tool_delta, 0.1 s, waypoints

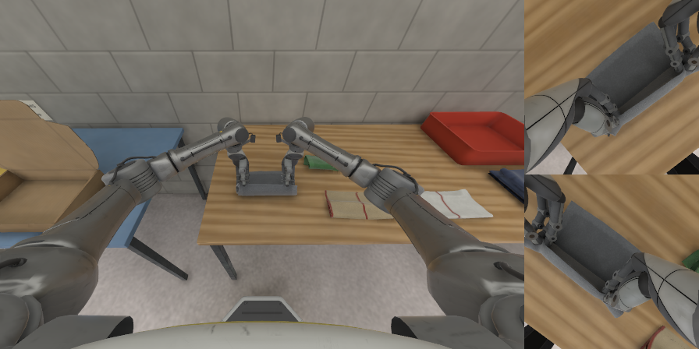R 104 584 461, -7 62 -78, -13 77 62, 0, tips 17 43 134, 26 56 136, 6 55 134, -12 47 130. L -77 585 461, 6 62 -78, -14 -77 -62, 0, tips 18 -47 133, 26 -61 137, 5 -61 135, -12 -54 131. Base. Head 0 49. Camera 644, 0 75 66, 100 0 0

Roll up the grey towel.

R498502498503499500501t504534483i494479489m500493497r500500500 L498498497497499499501t503472485i494524489m500510495r500500500 B500500500 E496499
